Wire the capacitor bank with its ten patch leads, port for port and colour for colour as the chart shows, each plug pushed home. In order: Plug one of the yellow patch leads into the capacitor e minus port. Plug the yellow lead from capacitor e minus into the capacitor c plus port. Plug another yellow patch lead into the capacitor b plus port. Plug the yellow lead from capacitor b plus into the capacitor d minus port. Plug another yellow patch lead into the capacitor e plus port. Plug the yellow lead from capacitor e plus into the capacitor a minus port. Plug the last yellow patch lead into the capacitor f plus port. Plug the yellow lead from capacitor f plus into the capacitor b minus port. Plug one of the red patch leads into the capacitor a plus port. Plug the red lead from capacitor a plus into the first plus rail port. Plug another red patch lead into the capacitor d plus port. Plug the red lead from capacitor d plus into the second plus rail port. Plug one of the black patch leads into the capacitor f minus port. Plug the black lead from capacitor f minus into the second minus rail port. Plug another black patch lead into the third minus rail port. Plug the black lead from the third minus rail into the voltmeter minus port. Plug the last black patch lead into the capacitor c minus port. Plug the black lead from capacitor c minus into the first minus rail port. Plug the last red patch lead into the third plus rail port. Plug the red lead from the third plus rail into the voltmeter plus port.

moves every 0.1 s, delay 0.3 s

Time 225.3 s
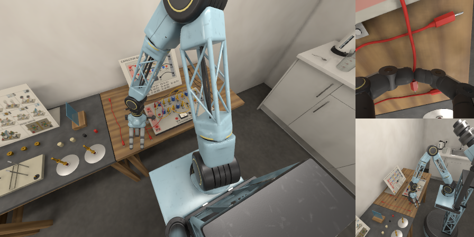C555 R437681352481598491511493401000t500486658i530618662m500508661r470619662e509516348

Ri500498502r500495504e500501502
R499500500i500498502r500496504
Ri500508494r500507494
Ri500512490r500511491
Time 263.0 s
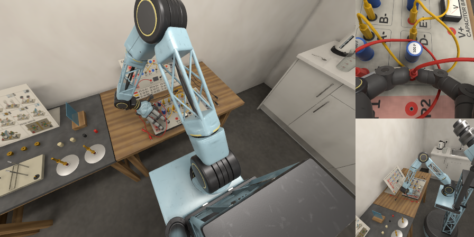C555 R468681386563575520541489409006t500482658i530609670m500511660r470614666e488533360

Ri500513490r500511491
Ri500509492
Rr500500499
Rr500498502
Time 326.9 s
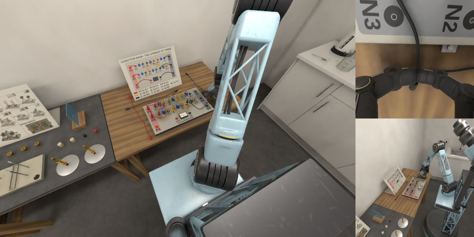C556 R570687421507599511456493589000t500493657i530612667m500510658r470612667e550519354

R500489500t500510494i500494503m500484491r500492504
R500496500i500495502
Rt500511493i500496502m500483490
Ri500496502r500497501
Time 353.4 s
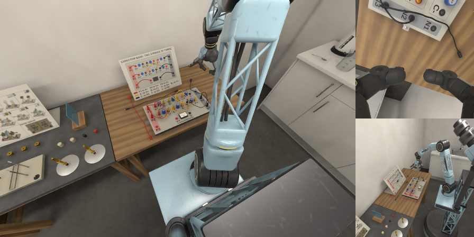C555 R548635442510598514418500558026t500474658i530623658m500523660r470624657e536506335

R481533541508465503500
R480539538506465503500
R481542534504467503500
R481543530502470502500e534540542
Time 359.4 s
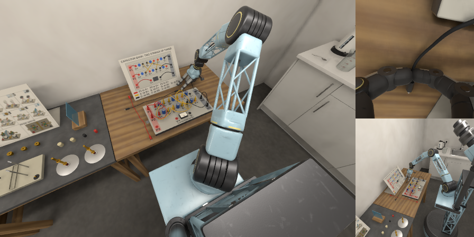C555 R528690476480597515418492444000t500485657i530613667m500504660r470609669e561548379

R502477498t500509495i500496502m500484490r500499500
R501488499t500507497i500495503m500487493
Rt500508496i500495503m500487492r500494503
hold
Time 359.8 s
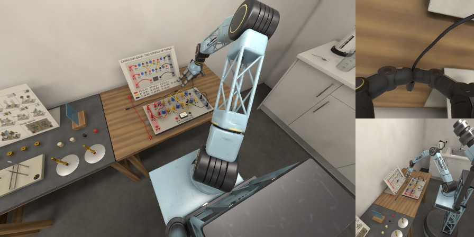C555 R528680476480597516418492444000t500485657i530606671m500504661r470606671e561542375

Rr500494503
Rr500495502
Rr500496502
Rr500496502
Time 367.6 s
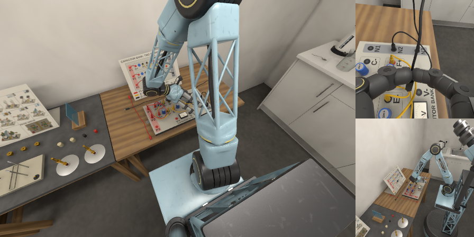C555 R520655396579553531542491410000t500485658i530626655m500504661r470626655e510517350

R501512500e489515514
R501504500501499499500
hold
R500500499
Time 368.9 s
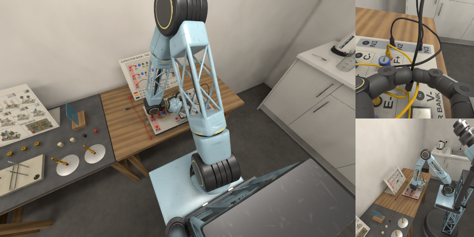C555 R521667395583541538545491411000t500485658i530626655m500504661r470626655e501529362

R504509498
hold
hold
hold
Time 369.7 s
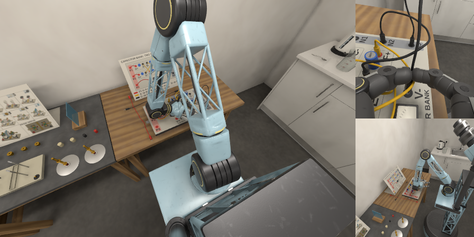C555 R524670390583542537545491411000t500485658i530626655m500504661r470626655e501530362

hold
hold
hold
hold
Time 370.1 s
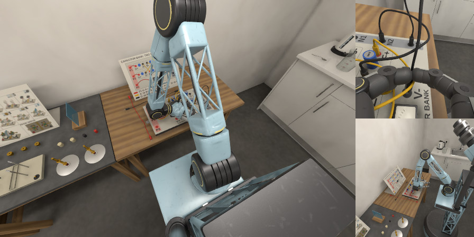C555 R525670389583542537545491411000t500485658i530626655m500504661r470626655e500530363

hold
R501501500
R502502501
R502504501
R502506501
R502507500
R501507500
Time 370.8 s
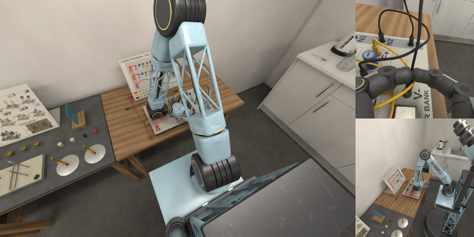C555 R525671390583542537545491411000t500485658i530626655m500504661r470626655e501531364

R497506500499500502500
R493505500498500504500
R492505499498500505500e508498500
R493507499497500504500e507499501
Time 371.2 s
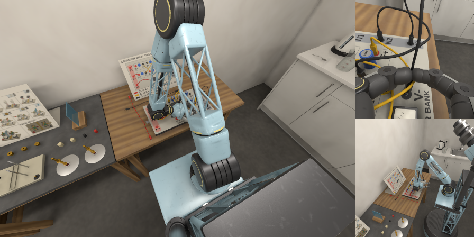C555 R526673390583542537544491411000t500485658i530626655m500504661r470626655e500532365

R495509499497500504500
R496510499497500504500
R497513499498500503500
R497515499
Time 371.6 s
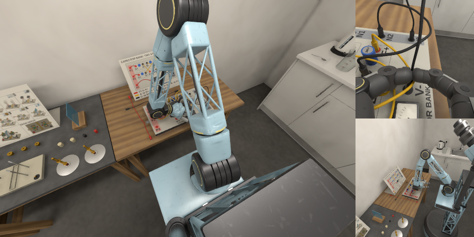C555 R524673389581546536544491411000t500485658i530626655m500504660r470626655e503530364

R500512499
R502512501
R501512501
R499512501
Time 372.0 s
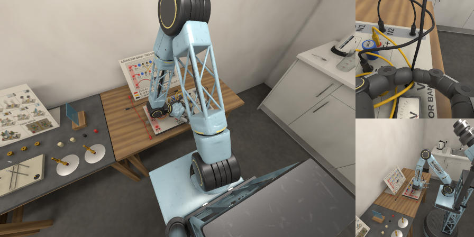C555 R523675390579550535544492411000t500485658i530626655m500504660r470626655e503530365

R500512499
R501512497
hold
R500512499
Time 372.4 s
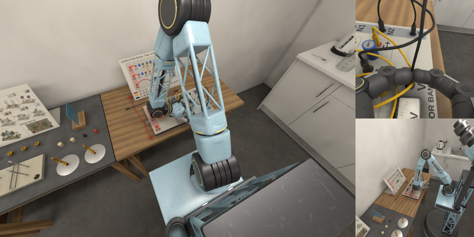C555 R523675390579550535544492411000t500485657i530626655m500505659r470626655e504530364

hold
hold
R502509500
R504507501
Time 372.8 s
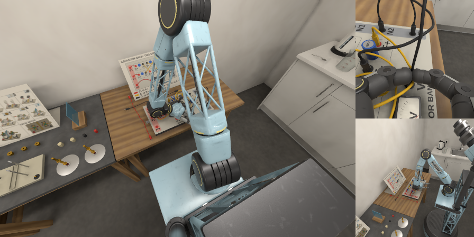C555 R523675390579550535544492411000t500485657i530626655m500505659r470626655e504530364

R505508502
R506510502
hold
R504509501
R502508500
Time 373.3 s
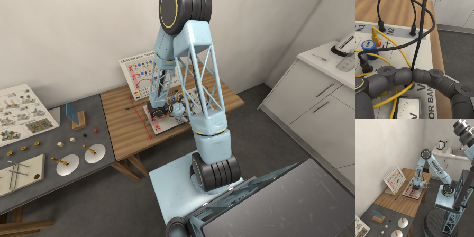C555 R524675390579551535545491411000t500485657i530626655m500505659r470626655e504530364

hold
hold
R502506501t500501501i500498502m500510501r500499502
R503504501t500497502m500515501
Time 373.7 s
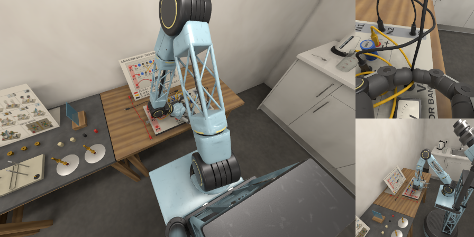C555 R524676390579551535545491411000t500485657i530626655m500505659r470626655e504530365

R503501501t500492502m500521500
R503498500t500489503m500515501
R501497500t500490502m500504500
R499497500t500493501m500498500
R494494498m500496500
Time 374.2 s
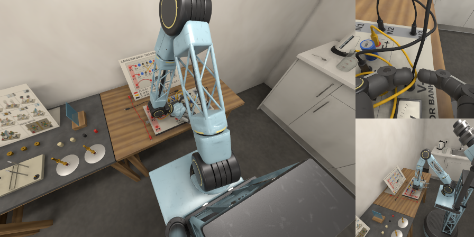C555 R525676390579551534545491411016t500481658i530625657m500521660r470625657e505530364

R489490496
R483484493t500499500
R480478491500501500500t500502499e499487484
R484467492t500504499e506478475
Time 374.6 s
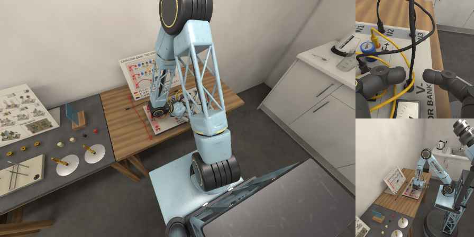C555 R524674389579551535545491411024t500474659i530624657m500521660r470625657e504529362

R491456496500502500500e513470465
R494446499501503500500e518465455
R492441501501503500500
R484439503500503501500
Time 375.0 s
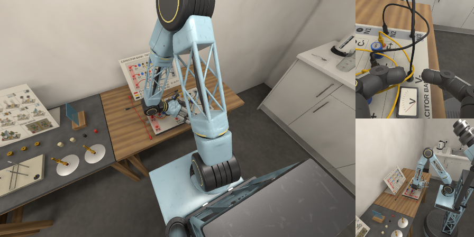C555 R517665386579551534545491411022t500475658i530624657m500520660r470625657e505522355

R474439505499503502500
R462445508499504503500
R452453511499505504500
R443466513498505506500
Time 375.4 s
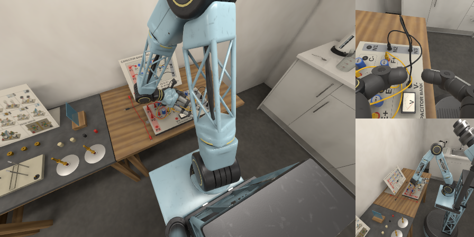C555 R511638387579552531541492409020t500477658i530624657m500520660r470625657e513505329

R438477514497504507500
R434489515497504508500
R432498515497504510500e480519532
R432507515497504511500
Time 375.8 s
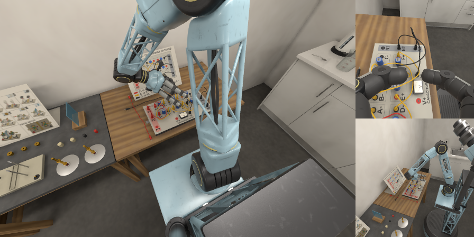C555 R490620391577559525536492407020t500477658i530624657m500520660r470625657e511505327

R433514515496504512500
R434522514496503513500
R436528514496503515500
R440533513496503516500
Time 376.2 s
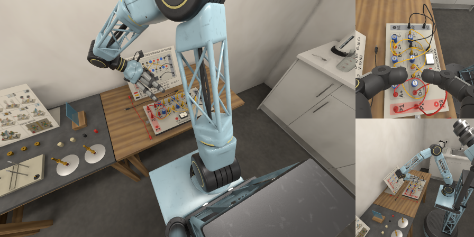C555 R465619396570569518532493406020t500477658i530624657m500520660r470625657e504511337

R442538512495503518500
R445544511495503520500
R450549510495504521500
R457554509494504523500e506526532
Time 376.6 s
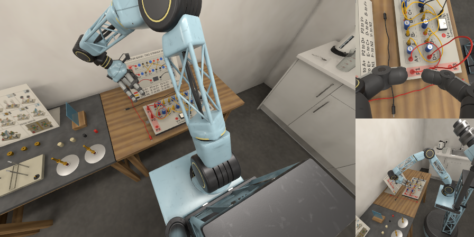C555 R436631402554584509528492404020t500477658i530624657m500520660r470625657e492525353

R464558507494503525500
R475555504494503525500
R484549501495503523500
R492538500496502519500
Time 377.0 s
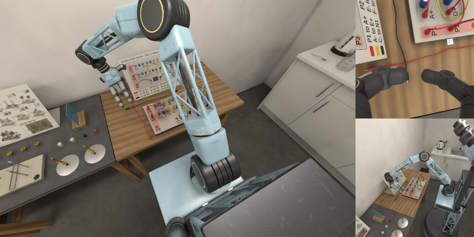C555 R417649405532595501525492403020t500477658i530624657m500520660r470625657e491534363

R497526500497501514500
R500514500498501508500
R500506500
hold
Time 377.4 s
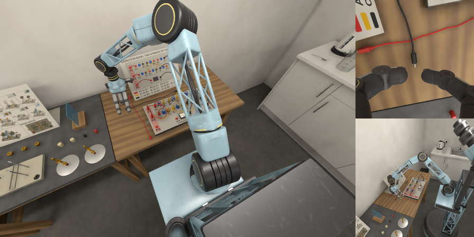C556 R408670406501600493523493403020t500477658i530624657m500520660r470625657e500542374

hold
hold
hold
R504507500500498502500
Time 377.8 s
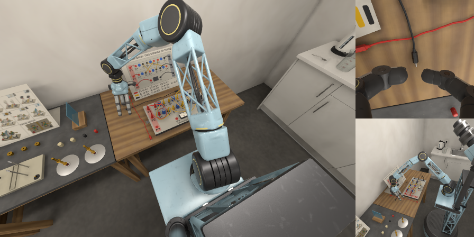C555 R408673406496600492523493403020t500477658i530624657m500520660r470625657e502542375

R508514501499497504500
R513524502499495505500
R515530502498494506500
R512531501
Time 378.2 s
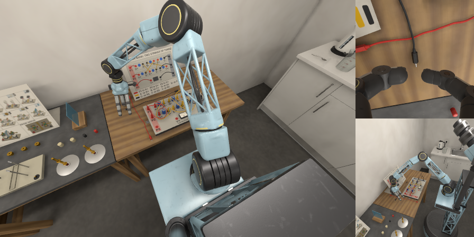C555 R408674406495600491524493403020t500477658i530624657m500520660r470625657e503543375

R506527501499498503500
R500520499
R500513500
R501506500
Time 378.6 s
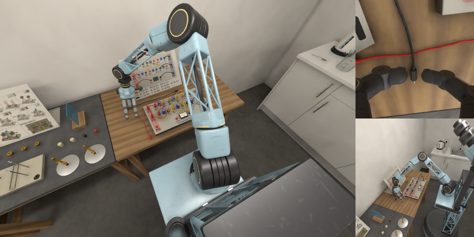C556 R413685406489599489531493405020t500477658i530624657m500520660r470625657e508548381

hold
hold
R498496499
R497493499t500501500
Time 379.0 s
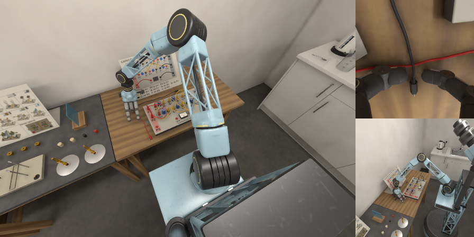C555 R414691406488599488532493405020t500477658i530624657m500520660r470625657e508552383

R496497499
R498505499
R499506500
R500502500
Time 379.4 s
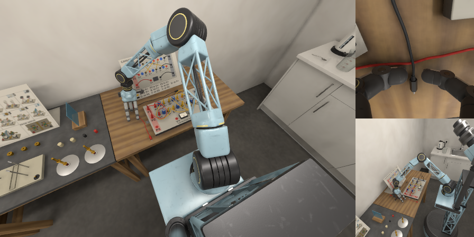C555 R413690406488599489532493405020t500477658i530624657m500520660r470625657e508551383

hold
hold
Rt500501500m500499500
Rt500504500m500495500
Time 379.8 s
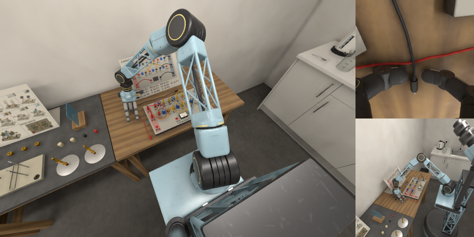C555 R412691406488599488532493405019t500478658i530624657m500520660r470625657e507552383

hold
Rt500504500m500495500
Rt500504500m500495500
Rm500495500
Rt500503500m500495500
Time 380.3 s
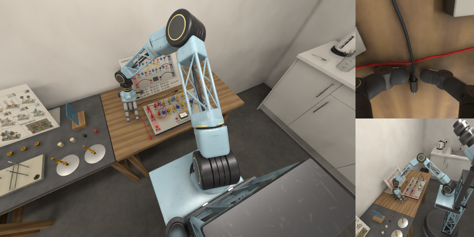C555 R412691406488599488532493405013t500481658i530624657m500517660r470625657e507552383

Rt500504500m500495500
Rt500504500m500495500
Rt500504500
R500499500t500504500m500495500
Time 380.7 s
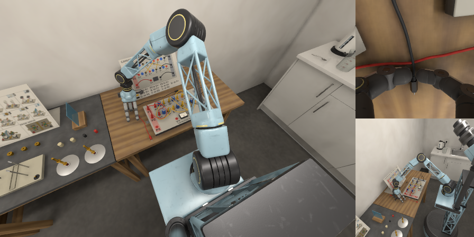C555 R412691406488599488532493405004t500484658i530624657m500511660r470625657e507552383

R500494500t500500499m500497499
R500486500t500504497i500498502m500494496r500498502
R502475500i500495505m500493496r500496503
R504469501t500505497i500493506m500493496r500495505
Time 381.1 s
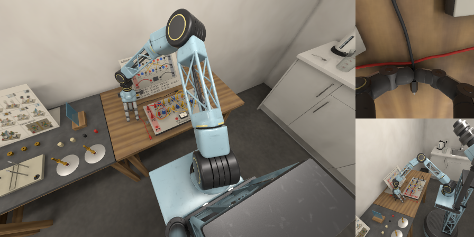C555 R412691406488599488532493405000t500487659i530624657m500508661r470625657e507551383

R503471501t500506497i500492506m500492496r500494505
R502478501m500491495r500492506
R501489501i500493505r500492506
R501496500t500507496i500492505m500490494r500493505
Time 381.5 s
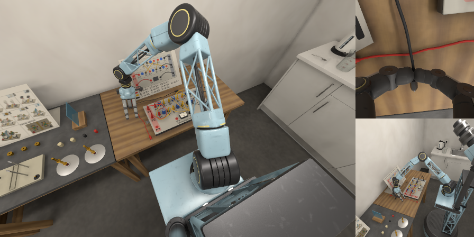C555 R413680406488599489532493405000t500487658i530619662m500508661r470620661e511545379

R500500499i500492505m500489494r500492505
Rt500508495i500492505m500488493r500493505
Ri500492505r500493504
Ri500492505m500487492r500493504
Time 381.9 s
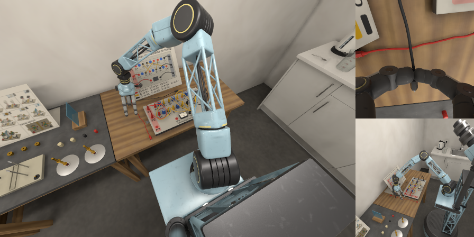C555 R414676406488599489532493405000t500487659i530610668m500508661r470612667e512544378

Ri500505497r500506496
Ri500514491r500514491
Rr500514490
Ri500514490r500512491
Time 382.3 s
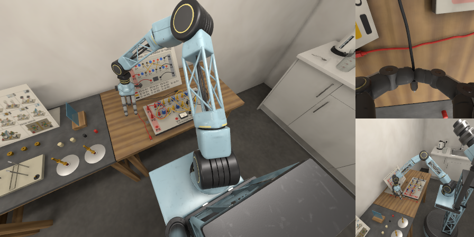C555 R414676406488599488532493405000t500487659i530601674m500507661r470603673e512544379

Ri500513490r500510492
Ri500510491r500509493
hold
hold
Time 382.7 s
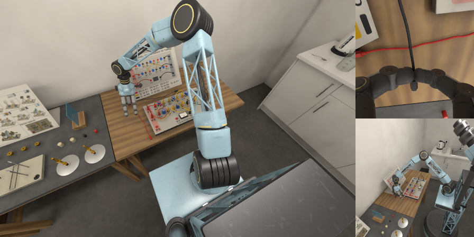C555 R414676406488599488532493405000t500487659i530616664m500507661r470618663e512544379

hold
Ri500501500
Ri500500501
Ri500500501
